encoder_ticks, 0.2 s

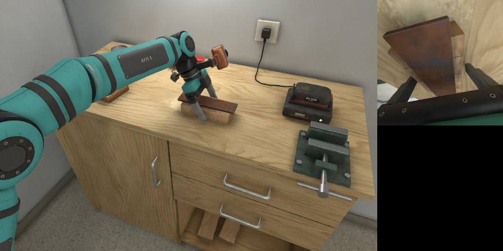R joints -38 26 75 -29 76 89, 811 448 26, 33 -33 -88, 71 71 0, 110. Camera 493 -188 573, 27 70 -67, 93 -37 -1
1619,2347,2903,1722,2917,3061,110

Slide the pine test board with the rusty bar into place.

1612,2342,2871,1725,2952,3049,110
